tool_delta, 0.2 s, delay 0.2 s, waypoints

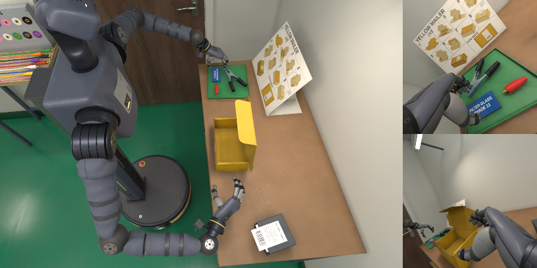R 56 880 297, -10 27 96, 90 -39 20, 70, tips 15 4 124, 21 90 125, 4 89 125, -13 90 121, -27 92 108. L 51 967 1024, 2 100 3, -100 2 1, 62, tips 15 -8 124, 21 -85 125, 4 -85 125, -12 -86 122, -28 -88 109. Base. Camera 1901, -3 86 51, 100 4 0

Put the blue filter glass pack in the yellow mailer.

R501500500500500500501t500501500i500499501m500499500r500500500l500501499 L504501539t500500500i500500500m500500500r500500500l500500500 B500500499
